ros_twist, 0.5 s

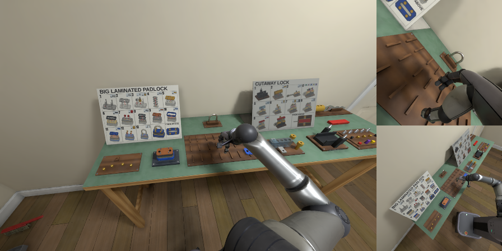R 381 -410 65, 1 1 -100, 90 -43 0, 49, tips 13 8 105, 20 70 105, 6 70 105, -8 33 56. Base. Head -32 40. Camera 122 -48 543, 65 -41 -64, -53 -85 0

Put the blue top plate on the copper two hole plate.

twist: {linear: {x: -0.099, y: -0.193, z: -0.023}, angular: {x: 0.00, y: 0.00, z: -0.01}}
gripper: {position: 0.049}
thumb: {thumb_x: 0.000, thumb_y: 0.000, thumb_z: 0.000}
index: {index_x: 0.000, index_y: 0.000, index_z: 0.000}
middle: {middle_x: 0.000, middle_y: 0.000, middle_z: 0.000}
ring: {ring_x: 0.000, ring_y: 0.000, ring_z: 0.000}
cmd_vel: {linear: {x: 0.000, y: 0.000}, angular: {z: 0.000}}
head: {pan: 0.00, tilt: 0.00}
